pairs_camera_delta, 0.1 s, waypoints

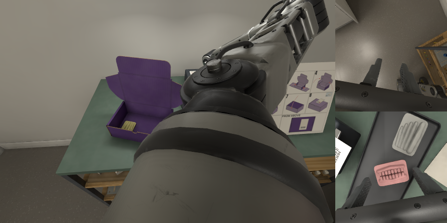R 208 -97 736, 13 57 81, 77 46 -44, 90. L -551 411 116, -21 55 81, 61 -57 55, 40. Base. Head -69 46. Camera 512, 0 -70 -72

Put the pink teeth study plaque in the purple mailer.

R: position x=+2 y=+15 z=+20 rotation rx=+2.6 ry=+1.3 rz=-1.7 grip=-1 | L: position x=+0 y=+1 z=+0 | base forward=+0 left=+0 turn_left=+0.0 | head pan=+0.1 tilt=+0.0
